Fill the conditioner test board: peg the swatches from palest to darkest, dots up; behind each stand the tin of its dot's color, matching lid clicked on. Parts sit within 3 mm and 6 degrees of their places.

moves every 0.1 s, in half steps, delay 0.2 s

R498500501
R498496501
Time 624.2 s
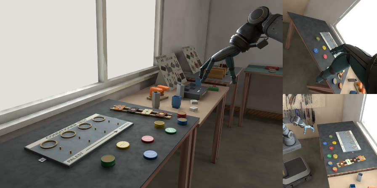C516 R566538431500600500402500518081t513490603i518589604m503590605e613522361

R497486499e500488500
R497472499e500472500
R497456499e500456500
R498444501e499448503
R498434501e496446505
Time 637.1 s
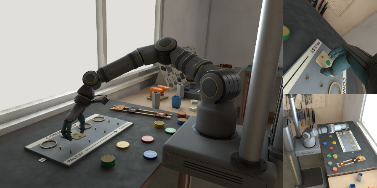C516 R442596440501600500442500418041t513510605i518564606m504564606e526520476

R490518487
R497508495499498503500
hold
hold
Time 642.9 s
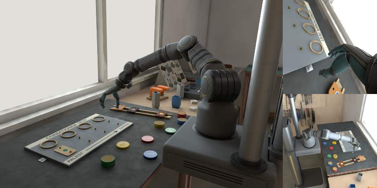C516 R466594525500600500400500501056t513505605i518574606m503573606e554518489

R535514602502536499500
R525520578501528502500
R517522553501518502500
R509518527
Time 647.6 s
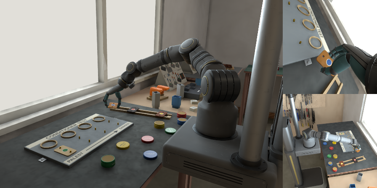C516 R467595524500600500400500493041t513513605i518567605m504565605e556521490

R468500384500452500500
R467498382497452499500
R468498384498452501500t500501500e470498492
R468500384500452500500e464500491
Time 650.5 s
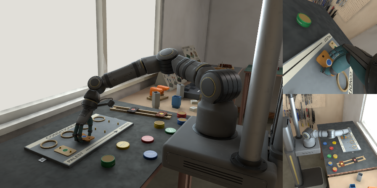C516 R449604454500600500456500410041t513513605i518567605m504565605e531530483

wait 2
Rm500499500
Rt500501500m500501500
Rt500499500i500501500
Rt500498500i500502500m500502500
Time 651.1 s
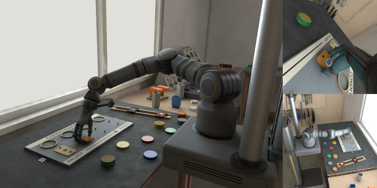C516 R449604454500600500456500410041t513513605i518567605m504565605e531531483

Rt500497500i500503500m500502500
Rt500497500i500504500m500503500
Rt500494500i500505500m500507500
Ri500503500m500506500
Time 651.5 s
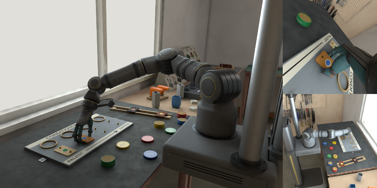C516 R449604454500600500456500410046t513510605i518569605m503568606e531531483

hold
hold
R500494500
R500484500
R507468508500504500500
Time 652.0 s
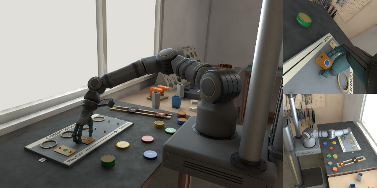C516 R449604454500600500456500410056t513505605i518573605m503574605e531531483

R520452518500510500500
R540450537500522500500e557444517
R562460554500532500500
R579476570500542500500
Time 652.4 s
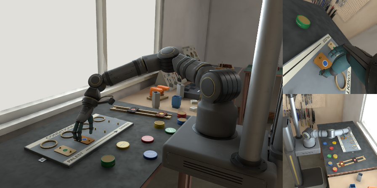C516 R450600455500600500454500411056t513505605i518573605m503574605e533528484

R587490581500546500500
R591496583500548500500
R591498583500548500500
R590500581499548498500
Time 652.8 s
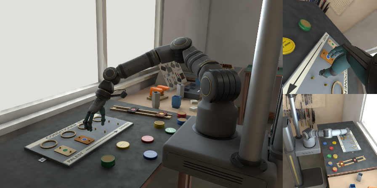C516 R461595465500600500437500423056t513505605i518573605m503574605e547518487

R590500581499548498500
R590500581499548498500
R591500583500548500500
R591500583500548500500
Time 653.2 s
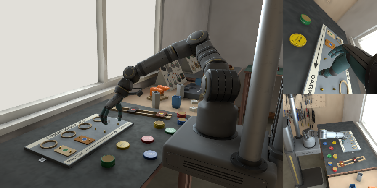C516 R475595479500600500418500443056t513505605i518573605m503574605e564512488

R590500581500548500500
R590500581500548500500
R590500581500548500500
R589500584500548500500e552476467
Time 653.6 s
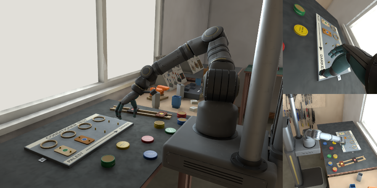C516 R490595492500600500405500467056t513505605i518573605m503574605e579508485

R588500582499548498500e545478466
R588500582499548498500
R590500581501548497500
R590500581502548499500
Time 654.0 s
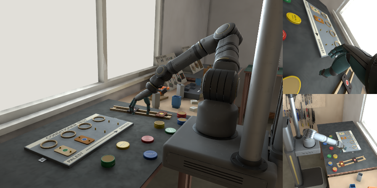C516 R505595506499600500400499494056t513505605i518573605m503574605e588504479

R587500581502548499500
R582504575500544500500
R573510568500540500500
R557516552500532500500
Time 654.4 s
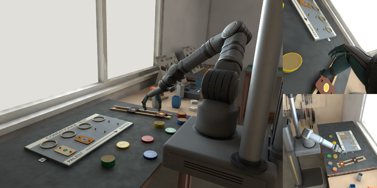C516 R520595519500600500402500522056t513505605i518573605m503574605e595503475

R538522536500522500500
R518520519
R507514508
R501506502
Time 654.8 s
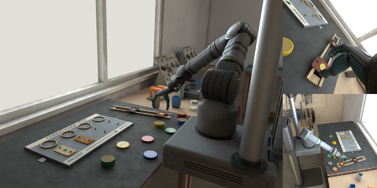C516 R531597529500600500409500541056t513505605i518573605m503574605e597503474

hold
hold
R499506498
R499512498
R496524498
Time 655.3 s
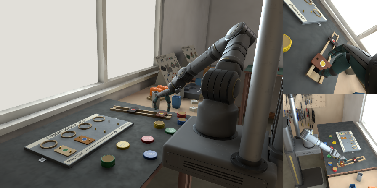C516 R532599530500600500409500542056t513505605i518573605m503574605e597504475

R497530499
R497532499
R500526500
R500516500
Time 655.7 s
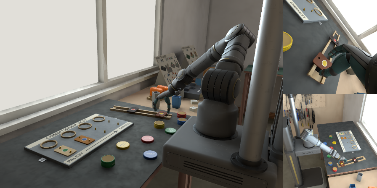C516 R531602529500600500409500542056t513505605i518573605m503574605e597506476

hold
hold
R498500501
hold
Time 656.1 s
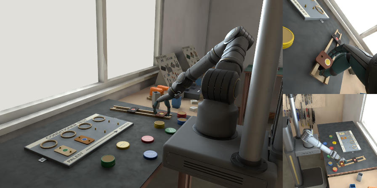C516 R532605529500600500409500542056t513505605i518573605m503574605e597508477

hold
Rt500504500i500494501m500495500
hold
Rt500504500i500495500m500495500
Rt500504500m500496500
hold
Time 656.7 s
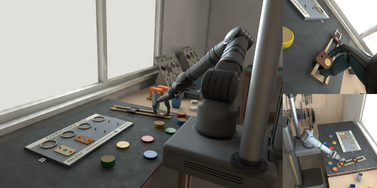C516 R532605529500600500409500542050t513507605i518569606m503570606e597508477

Rt500502500i500498500
Ri500499500
Rt500502500i500498500m500499500
R500494500i500499500
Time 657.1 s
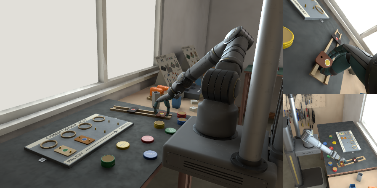C516 R532605529500600500409500542044t513510605i518567605m503567606e597508477

R500486500t500503500i500498500m500498500
R492470495500498500500
R484452489500492500500
R465448476500482500500
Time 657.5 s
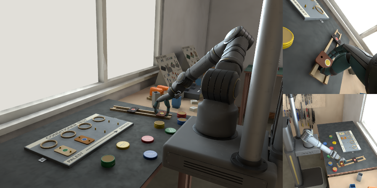C516 R532605529500600500409500542043t513511605i518566605m504566606e597508477

R448456463500468500500
R432472452500460500500
R425486444500454500500t500501500
R421494442500454500500
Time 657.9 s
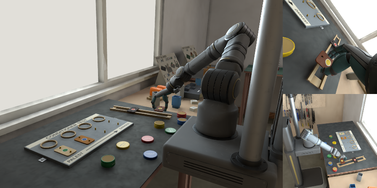C516 R527597526500600500406500535042t513511605i518565605m504566606e597504475

R420498440500452500500
R420500440500452500500
R421500442500452500500e458516532
R421500442500452500500
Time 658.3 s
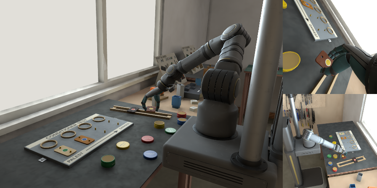C516 R515596517500600500400500509042t513511605i518565605m504566606e594506478

R421500442500452500500
R421500442500454500500
R421500442500454500500
R421500442500454500500
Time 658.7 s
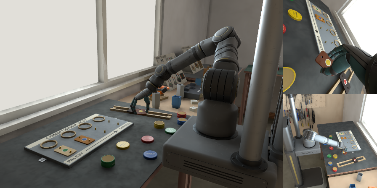C516 R502596507500600500402500482042t513511605i518565605m504566606e587509483

R420500440500452500500
R420500440498452501500
R421500442498452501500
R421500442500454500500
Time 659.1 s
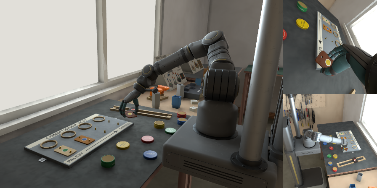C516 R489596498500600500410500456042t513511605i518565605m504566606e577513488

R421500442500454500500
R421500442500454500500
R425500444500454500500
R430504449501458502500
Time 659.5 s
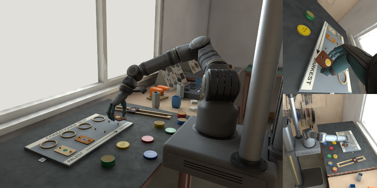C516 R477596488500600500425500434042t513511605i518565605m504566606e564519491

R439510452500464500500
R453516463500472500500
R467520475500480500500
R481518488
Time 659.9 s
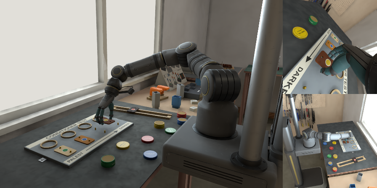C516 R465596479500600500443500418042t513511605i518565605m504566606e550525491

R492512495
hold
hold
hold
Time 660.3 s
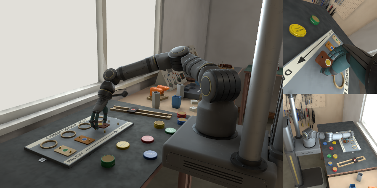C516 R460599476500600500451500413042t513511605i518565605m504566606e544529489

R499506498
R498512497500502500500
R498518497
R499520498500502500500
R499518498
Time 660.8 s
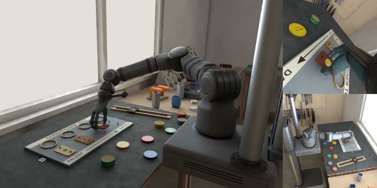C516 R460600476500600500451500413042t513511605i518565605m504566606e544529489

R500516500
R500510500
hold
hold
